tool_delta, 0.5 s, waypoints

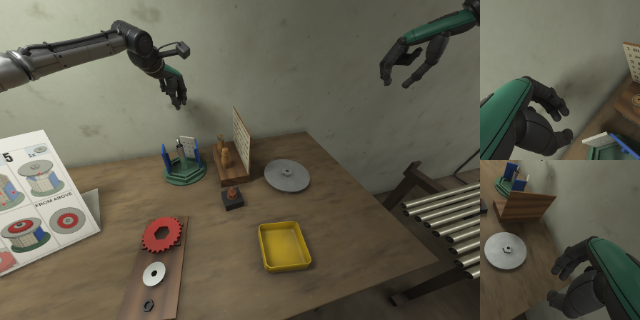R 382 138 453, -2 100 1, -81 -2 58, 21, tips 14 29 124, 23 65 125, 7 65 125, -10 40 66, -21 39 59. L -200 246 571, 3 100 3, -11 3 -99, 17, tips 15 -31 125, 24 -63 125, 6 -63 125, -10 -40 66, -22 -39 59. Base. Head 0 36. Camera 497, 0 65 76, 100 0 0

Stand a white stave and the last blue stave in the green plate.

R500500500500500500499t500500500i500500499m500500500r500500499l500500500 L502498443500500500501t500500500i500500500m500500500r500500500l500499500 B500500500
